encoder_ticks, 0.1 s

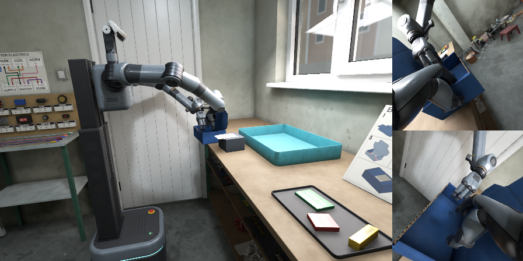R joints 81 43 -106 67 -27 41 89, 599 -24 890, 8 3 -100, -5 100 3, 64, tips 18 11 124, 28 91 125, 6 91 125, -13 40 66. L joints 67 57 -102 75 -15 42 71, 561 120 844, 3 -21 -98, -5 98 -21, 9, tips 17 -33 123, 25 -58 123, 6 -59 123, -14 -43 56. Torso joints 676. Base. Camera 274 -1329 1192, 16 96 -23, 98 -18 -6
2972,2538,840,2813,1736,2520,3065,64,18,11,124,28,91,125,6,91,125,-13,40,66,2805,2699,892,2899,1874,2528,2859,9,17,-33,123,25,-58,123,6,-59,123,-14,-43,56,676,0,0,2048

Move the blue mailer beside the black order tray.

2978,2596,837,2831,1738,2575,3059,58,16,15,123,27,84,124,6,84,125,-13,40,66,2801,2673,883,2865,1880,2543,2865,0,17,-40,121,24,-58,123,6,-59,123,-14,-43,58,675,0,0,2048
